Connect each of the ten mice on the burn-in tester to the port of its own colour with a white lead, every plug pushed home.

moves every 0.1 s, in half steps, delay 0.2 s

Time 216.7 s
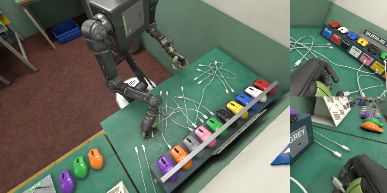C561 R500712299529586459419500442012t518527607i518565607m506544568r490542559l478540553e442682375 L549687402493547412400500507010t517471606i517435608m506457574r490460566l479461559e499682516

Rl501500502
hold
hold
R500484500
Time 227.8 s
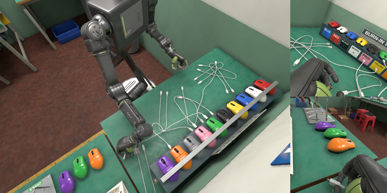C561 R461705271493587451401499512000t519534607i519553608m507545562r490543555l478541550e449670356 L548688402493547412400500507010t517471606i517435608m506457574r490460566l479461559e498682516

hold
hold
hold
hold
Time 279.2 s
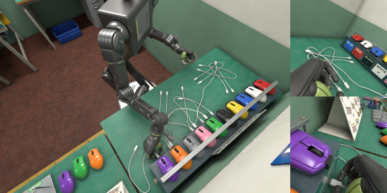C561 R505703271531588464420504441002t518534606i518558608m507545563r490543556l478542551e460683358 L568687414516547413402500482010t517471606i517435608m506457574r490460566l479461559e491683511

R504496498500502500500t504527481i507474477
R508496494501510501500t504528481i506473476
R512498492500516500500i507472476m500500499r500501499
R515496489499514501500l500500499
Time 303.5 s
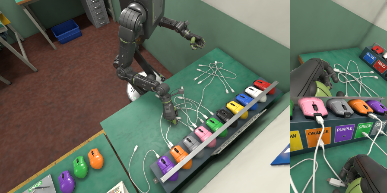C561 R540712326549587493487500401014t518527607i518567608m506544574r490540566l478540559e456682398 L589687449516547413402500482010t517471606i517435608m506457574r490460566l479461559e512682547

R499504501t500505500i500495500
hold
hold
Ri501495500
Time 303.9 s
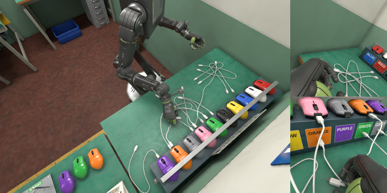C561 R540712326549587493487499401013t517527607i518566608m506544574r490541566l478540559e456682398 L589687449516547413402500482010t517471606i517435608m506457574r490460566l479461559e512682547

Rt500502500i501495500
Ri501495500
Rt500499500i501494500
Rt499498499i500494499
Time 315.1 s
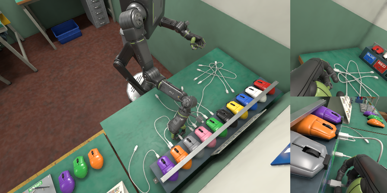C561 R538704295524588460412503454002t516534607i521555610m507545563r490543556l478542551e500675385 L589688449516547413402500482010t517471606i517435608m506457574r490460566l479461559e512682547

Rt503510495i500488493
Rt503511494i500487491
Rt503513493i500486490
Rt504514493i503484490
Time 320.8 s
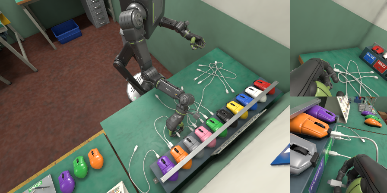C561 R535704299524588460412503453002t517533607i520555610m507545563r490543555l478542550e497678388 L589687449516547413402500482010t517471606i517435608m506457574r490460566l479461559e512682547

hold
hold
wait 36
R495502509497498500500
R489508515497496500500
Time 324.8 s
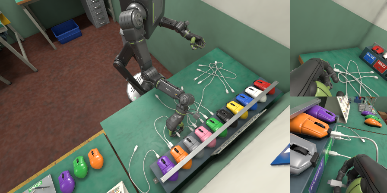C561 R535704299524588460412503453002t517533607i520555610m507545563r490543555l478542550e497678388 L589687449516547413402500482010t517471606i517435608m506457574r490460566l479461559e512682547

R484514521496492502500e466518517
R480518522493490502500
R484520518494492500500
R492518512
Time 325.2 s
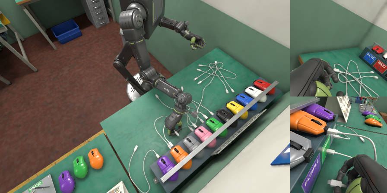C561 R533706301525588459413502450002t517533607i520555610m507545563r490543555l478542550e493680391 L589688449516547413402500482010t517471606i517435608m506457574r490460566l479461559e512682547

R497514506
R499510501
R499506501
hold
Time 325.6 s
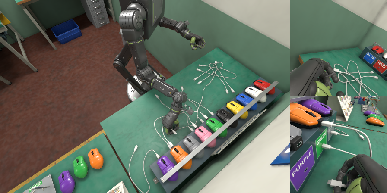C561 R531710304527587458415500447002t517533607i520555610m507545563r490543555l478542550e489682394 L589687449516547413402500482010t517471606i517435608m506457574r490460566l479461559e512683547

hold
hold
Rt500508496i500491495r500500501
Rt500505497i500496496m500499503r500499504l500499501
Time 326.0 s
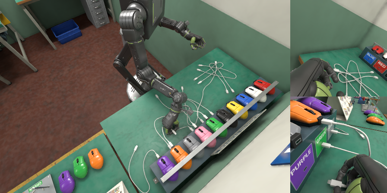C561 R531711304527587458415500447002t518533607i520555610m507545563r490543555l478542550e488682394 L589687449516547413402500482010t517471606i517435608m506457574r490460566l479461559e512683547

Rt500499498i499504497m500500507r500498508l501498505
Rt500496500i499509498m500499510r500498509l501498508
Rt500495501i499509499m500500509l501498507
Rt499496500i498507500r500499503l500499505
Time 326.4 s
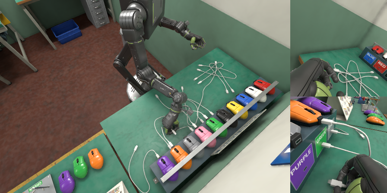C561 R531711304526587458415500447002t518533607i519557609m507544566r490542559l478541552e488682394 L589687449516547413402500482010t517471606i517435608m506457574r490460566l479461559e512683547

Rt499499499i499502500r500500502l500500504
Rr500500501
Rt500501500i500499500
Ri500499500
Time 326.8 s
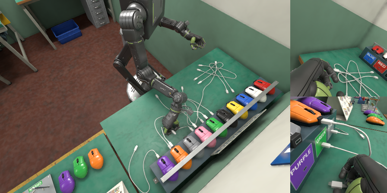C561 R531711304526587458415500448011t517528606i517566608m507544574r490540566l479539560e488682394 L589687449516547413402500482010t517471606i517435608m506457574r490460566l479461559e512683547

hold
hold
R499494501499486499500l501500500
R497490503499472499500
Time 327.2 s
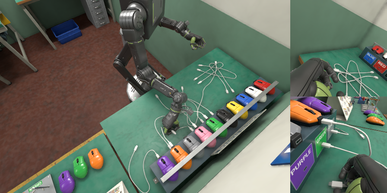C561 R531711304526587458415500448010t517529606i517565608m507544574r490541566l479539561e489682394 L589687449516547413402500482010t517471606i517435608m506457574r490460566l479461559e512683547

R495492503500468500500
R496496504500472500500t500499500
R497504503499480499500l500500499
R499512501499490499500
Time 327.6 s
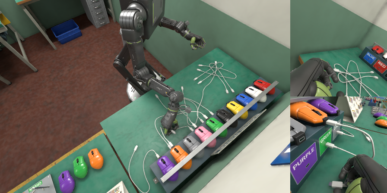C561 R531711305533587462424500435010t517529606i518565608m507544574r490541566l479539561e482683395 L589687449516547413402500482010t517471606i517435608m506457574r490460566l479461559e512683547

R499510501
R499506501
hold
Rt499505500i500495500
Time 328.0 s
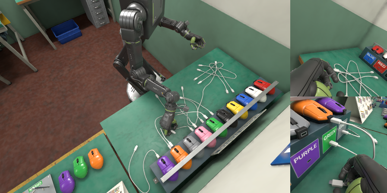C561 R531712305536586465431500428011t518529606i518565608m507544574r490540566l479539560e478684396 L589687449516547413402500482010t517471606i517435608m506457574r490460566l479461559e512683547

hold
hold
Ri501495500
Ri501495500
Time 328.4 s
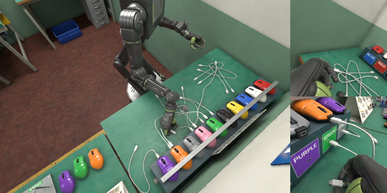C561 R531712305537586465431500428007t518531606i518562608m507544574r490540566l479539560e478684396 L589687449516547413402500482010t517471606i517435608m506457574r490460566l479461559e512683547

Rt500503500i501495500
Rt500502499i501497499
Rt500509496i501492495m500500497r500500497l500500498
Rt501514493i502487492
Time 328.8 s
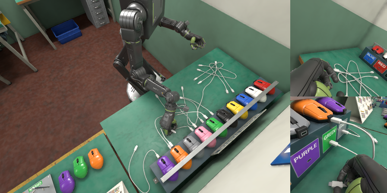C561 R531712305536586465431500428004t518532607i519558608m507544574r490540566l479539560e478684396 L589687449516547413402500482010t517471606i517435608m506457574r490460566l479461559e512683547

Rt501515492i503486492m500500497r500500497l500500497
Rm500500497r500500497
Rt500515492m500500497l501501498
Rm500500497r500500497l501501498
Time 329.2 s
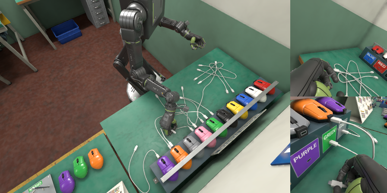C561 R531712305536586465431500428002t519533606i520557608m507544572r490540563l479539557e478684396 L589687449516547413402500482010t517471606i517435608m506457574r490460566l479461559e512683547

Rm500500497r500500497l501501498
hold
Rm500500497r500501497l500500498
R499500501
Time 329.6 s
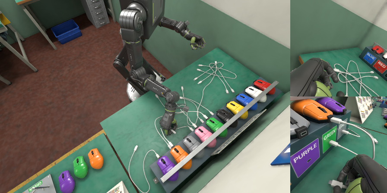C561 R531712305537586465431500428002t519533607i518557608m507544567r490540559l479540554e478684396 L589687449516547413402500482010t517471606i517435608m506457574r490460566l479461559e512683547

R500486500500502500500m500500497r500501498l500500498
R504472498499506501500e509494490
R509466492497516503500t500511494i502489494m500501498r500501498l500501498
R515468486495524503500t500507496i502492496m500501498
R518472486495528503500r499501499
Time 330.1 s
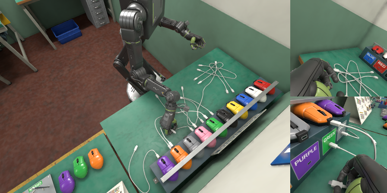C561 R531709305535586464430499429002t518533607i518557608m507544564r490541557l479540552e479683395 L589687449516547413402500482010t517471606i517435608m506457574r490460566l479461559e512682547

R518476486495528503500r499501500l500501500
R511484491496518502500
hold
hold
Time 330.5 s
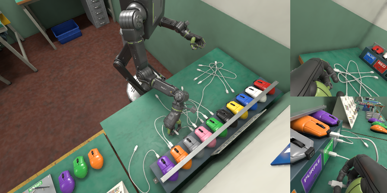C561 R533704301527586456419496442003t518533607i519557609m507545562r490542556l478541551e490681391 L589687449516547413402500482010t517471606i517435608m506457574r490460566l479461559e512682547

hold
hold
R508498491500510503500
R519498479503520505500
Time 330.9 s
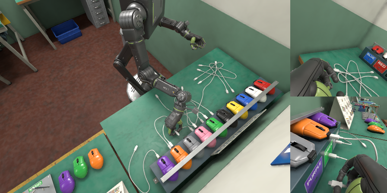C561 R534703300524585454416495447003t518533607i519557609m507545562r490543556l478542551e492680391 L589687449516547413402500482010t517471606i517435608m506457574r490460566l479461559e512682547

R522496479
R515496484501506501500
R508496488
R505496494
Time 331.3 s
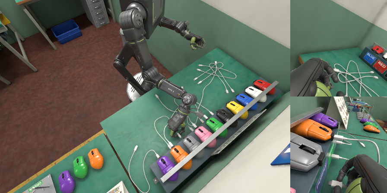C561 R537703297518587453411494454003t518533607i519557609m507545562r490543556l478542551e499677387 L589688449516547413402500482010t517471606i517435608m506457574r490460566l479461559e512682547

R504496496499498499500
R504498496
R503498497t500508496m500500501
Rt501510496i501490495
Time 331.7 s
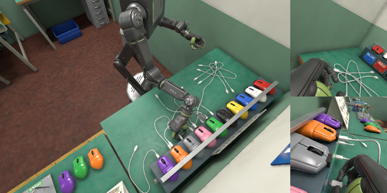C561 R538703295518586453411494455002t518534606i519557609m507545562r490543556l478542551e501675385 L589687449516547413402500482010t517471606i517435608m506457574r490460566l479461559e512682547

Rt501511495i501489494
Rt501512494i502488493
R501498499t502516491i503484490
Rt503523486i504479484
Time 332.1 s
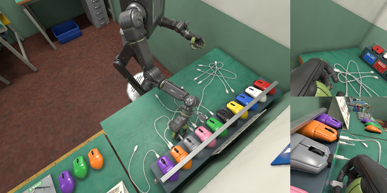C561 R539703294518586453411494455002t517534607i518557609m507545563r490543556l478542551e501675385 L589687449516547413402500482010t517471606i517435608m506457574r490460566l479461559e512682547

R503498497t504523485i501479484
R503498497t504522487i503479485
R503498497t505522486i504478484
Rt505524485i505477483
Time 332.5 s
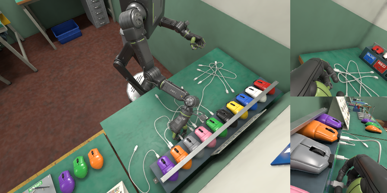C561 R539703294518586453411494455002t515534607i519557609m507545563r490543556l478542551e501675385 L589687449516547413402500482010t517471606i517435608m506457574r490460566l479461559e512682547

hold
hold
R497500506t506522486i505479484
R493498510t505520488i504480486
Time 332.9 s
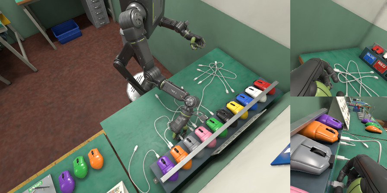C561 R539703294518586453411494455002t515534607i518557609m507545563r490543556l478542551e502674385 L589687449516547413402500482010t517471606i517435608m506457574r490460566l479461559e512682547

R489500515t505518490i504482488m500500499
R489498515t504515492i503485490r500501499
R493496510t504510495i502489493l500500499
Rt504509496i502491495
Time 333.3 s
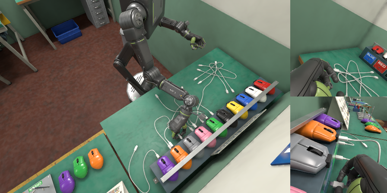C561 R538703295518586453411494454002t515534607i519557609m507545563r490543556l478542551e500676386 L589688449516547413402500482010t517471606i517435608m506457574r490460566l479461559e512682547

Rt503508496
hold
hold
hold
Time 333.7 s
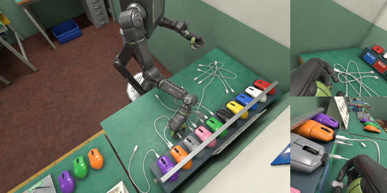C561 R537703296518586453411494454002t516534607i519557609m507545562r490543555l478542550e499676387 L589687449516547413402500482010t517471606i517435608m506457574r490460566l479461559e512682547

R503492497501498496500
R507488493502496491500l501500501
R507490493
R505496494
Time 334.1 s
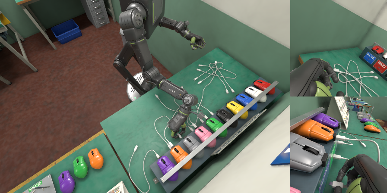C561 R538703296519586453411495454002t516534607i520557609m507545562r490543555l478542550e500676387 L589688449516547413402500482010t517471606i517435608m506457574r490460566l479461559e512682547

R505498494
R505496494
Rt502509496m500500501
Rt503510495i501489493
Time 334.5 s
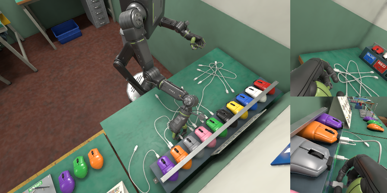C561 R539702294522586454412498453002t516534607i520557609m507545562r490543555l478542551e501675385 L589687449516547413402500482010t517471606i517435608m506457574r490460566l479461559e512682547

Rt503512494i501488492
Rt503513493i502487491
Rt503515492i503485490
Rt503516491
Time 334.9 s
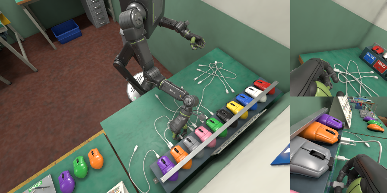C561 R539702294522586454412498453002t516534607i519557609m507545563r490543555l478542551e501675385 L589687449516547413402500482010t517471606i517435608m506457574r490460566l479461559e512682547

R500498500
hold
R500498500499498499500t505521488i505480486r500500501
R500500500493496493500t506529479i507473477
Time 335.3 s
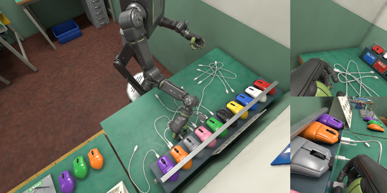C561 R539702294522586454412498453002t515534607i518557609m507545563r490543555l478542551e501675385 L589687449516547413402500482010t517471606i517435608m506457574r490460566l479461559e512682547

R500502500490498491500t506530477i507472475
R505500497493506493500t507530477
R509498492497514497500i507471474
R514498488500514500500r500500499
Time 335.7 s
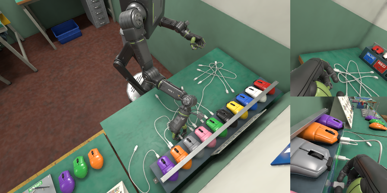C561 R539702294525584452412499452002t515534607i518557610m507545563r490543556l478542551e499676387 L589687449516547413402500482010t517471606i517435608m506457574r490460566l479461559e512682547

R515496484500512500500
R512498484t508527480
R511498485
R505500491t509525483i507468473
